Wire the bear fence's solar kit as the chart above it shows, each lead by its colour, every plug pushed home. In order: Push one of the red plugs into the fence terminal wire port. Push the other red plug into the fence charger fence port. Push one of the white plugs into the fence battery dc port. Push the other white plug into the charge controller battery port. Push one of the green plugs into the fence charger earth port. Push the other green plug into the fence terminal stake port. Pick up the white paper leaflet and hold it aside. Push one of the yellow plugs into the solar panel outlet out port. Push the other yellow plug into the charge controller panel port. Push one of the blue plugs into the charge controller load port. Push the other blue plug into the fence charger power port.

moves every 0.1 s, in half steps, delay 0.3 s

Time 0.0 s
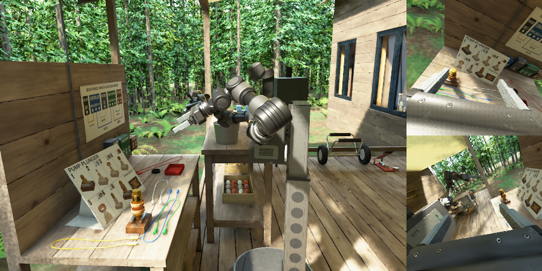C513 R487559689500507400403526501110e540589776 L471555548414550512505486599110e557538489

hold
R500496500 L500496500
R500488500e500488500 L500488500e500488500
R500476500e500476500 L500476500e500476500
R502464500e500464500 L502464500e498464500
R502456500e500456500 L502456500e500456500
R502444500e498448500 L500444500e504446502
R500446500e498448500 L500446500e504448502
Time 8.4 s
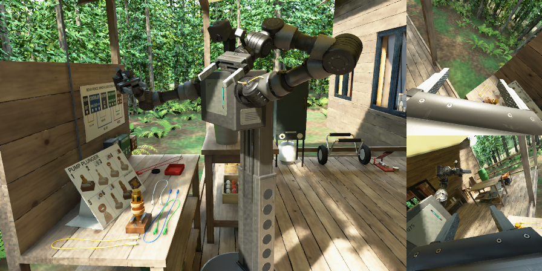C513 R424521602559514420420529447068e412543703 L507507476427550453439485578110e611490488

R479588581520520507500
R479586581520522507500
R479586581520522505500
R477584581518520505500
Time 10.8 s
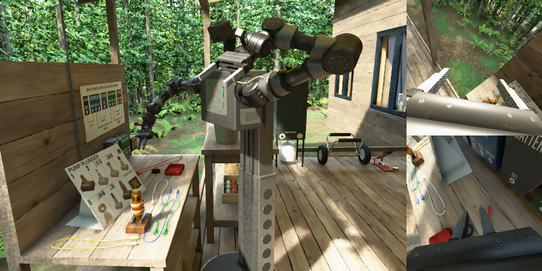C513 R397622700479579442411510545025e455524760 L507507476427550453439486578110e611490488

R487542514512512502500
R490524502508510502500
R494510498
hold
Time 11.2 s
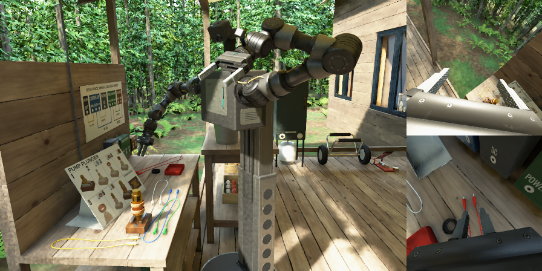C513 R393635710471583452417502555025e455531759 L507507476427550453439486578110e611490488

hold
hold
R498512492
R497526482
R495542470
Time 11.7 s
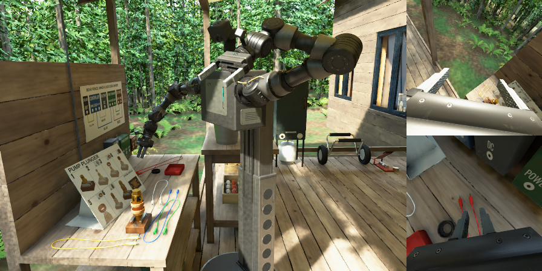C513 R392638709469584455418500558025e454534758 L507507476427550453439486578110e611490488

R491552466
R487560463502500500500
R485560463
R485554467
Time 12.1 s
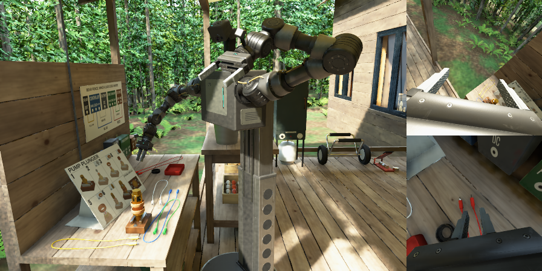C513 R392643705469584455418500558025e454539757 L507507476427550453439486578110e611490488

R485546475
R487532483
R492520490
R496510494
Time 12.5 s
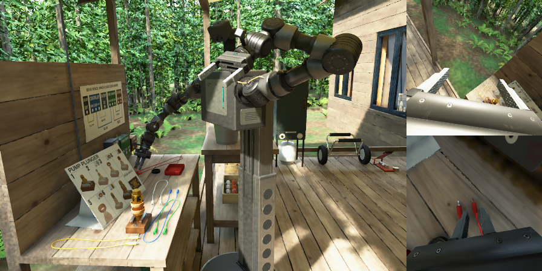C513 R389654699469584456418500558025e452552752 L507507476427550453439486578110e611490488

hold
hold
hold
R500500500500500500475
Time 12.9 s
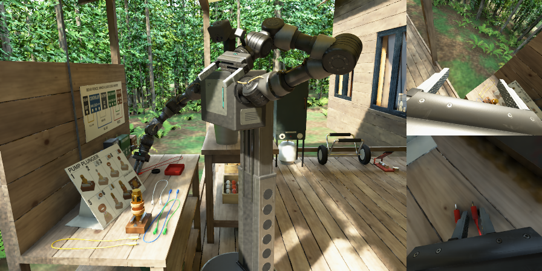C513 R387659697469584456418500558025e450557749 L507507476427550452439486578110e611490488

hold
hold
hold
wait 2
R500490500
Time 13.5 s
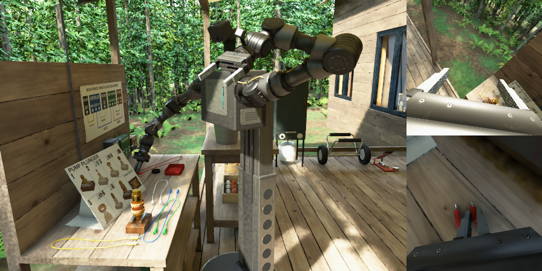C513 R387659697469584456418500558012e450557749 L507507476427550452439486578110e611490488

R500472502
R502452512500504500500
R503436528500508500500
R504434556500516500500
R503446586500526500500
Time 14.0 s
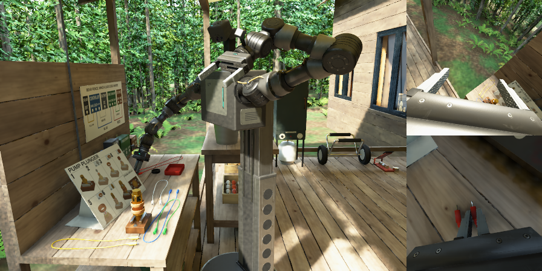C513 R387656697469584456418500558012e450556750 L507507476427550452439486578110e611490488

R504460606498534500500
R505470616498538500500
R505474620500538500500
R505478618500536500500
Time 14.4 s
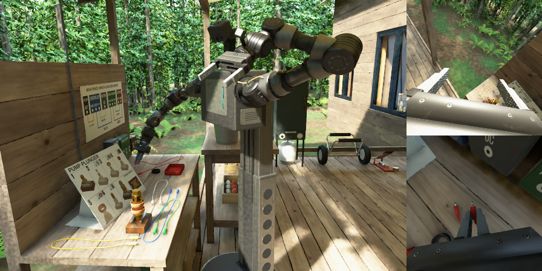C513 R388645707464584460425500566012e453543756 L507507476427550453439486578110e611490488

R505476618500536502500
R505476620500538500500
R505474622502538500500
R505476620502538500500
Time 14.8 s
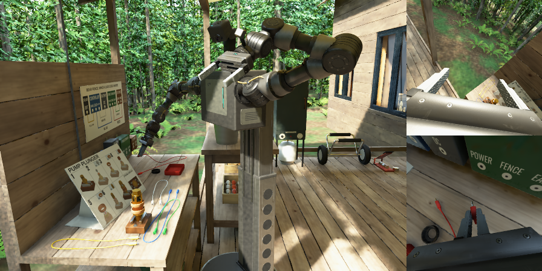C513 R388640727456584468442500581012e456529760 L507507476427550452439486578110e611490488

R507476620500536500500
R507476620500536500500
R505478618502534500500
R497482612502534500500
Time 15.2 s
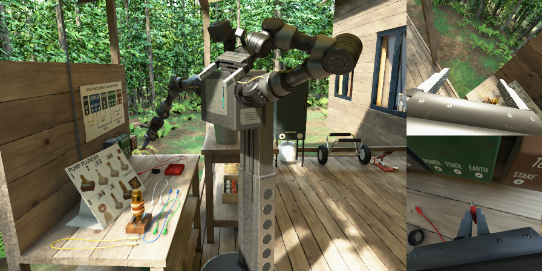C513 R389634754449584482467500594012e457521761 L507507476427550453439486578110e611490488

R488490592500532500500
R482500561500528500500
R479506533502522500500
R479508515502514500500
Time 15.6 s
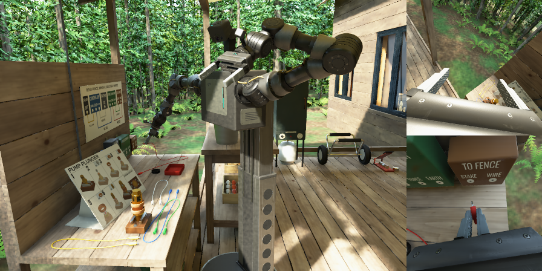C513 R390630774446584493487500599012e457519761 L507507476427550453439486578110e611490488

R484506503500508500500
R492502502500504500500
hold
hold
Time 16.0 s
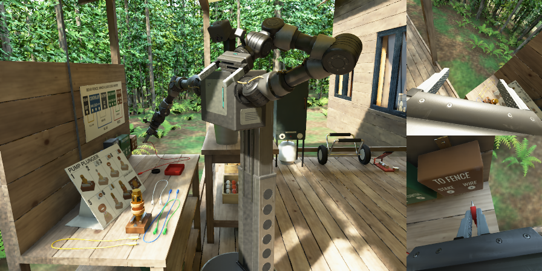C513 R386631786446584503506500600012e457523761 L507507476427550453439486578110e611490488

hold
R492508500
R482516501
R472522501500502500500
R466520503
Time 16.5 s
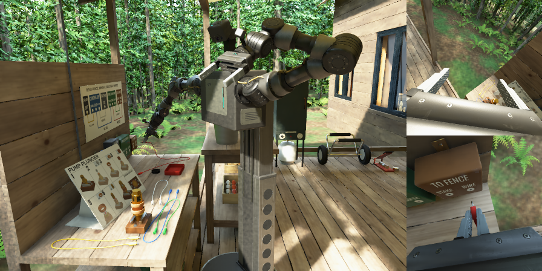C513 R385631786446584504508500600012e457524761 L507507476427550452439486578110e611490488

R470514503
R476506503
R480500501
R482498501
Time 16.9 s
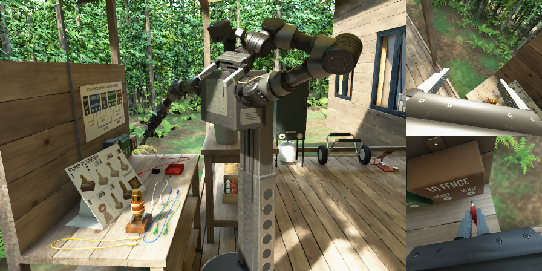C513 R381634786446584504508500600012e457531760 L507507476427550453439486578110e611490488

R482498501
R480500503
R474500501
R468500503
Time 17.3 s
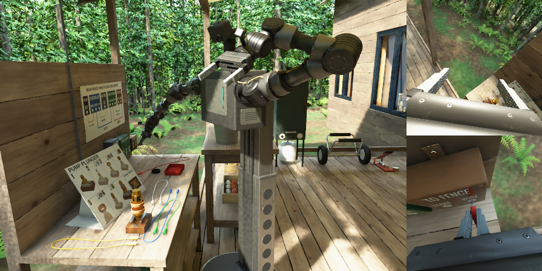C513 R376635787446584505508500600012e456535759 L507507476427550453439486578110e611490488

R466500503
R462500504
R462500502 L492500504
hold
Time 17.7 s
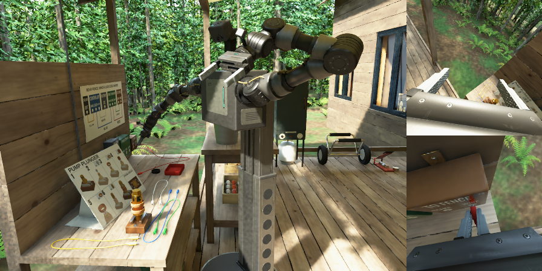C513 R374635787447585504508500600012e454539758 L508507476427550453439485578110e611490488

R482500501 L492500502
R494500500
R498500498
R502500496 L494500500
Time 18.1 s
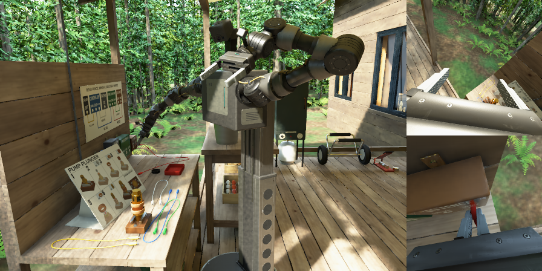C513 R372635787449586504508500600012e453541756 L508507476427549453439485578110e611490488

R504498496 L496500500
R502498496
R502498496
R504498498 L500502496
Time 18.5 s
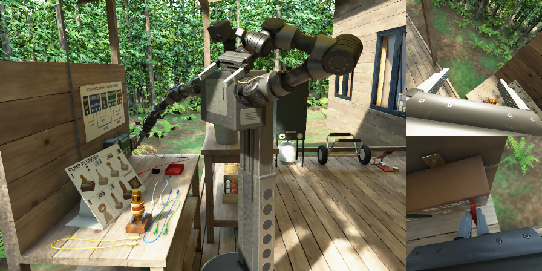C513 R372635787447585505509499600012e454538758 L507507476427550452439486578110e611490488

hold
hold
R504498498500500500514
hold
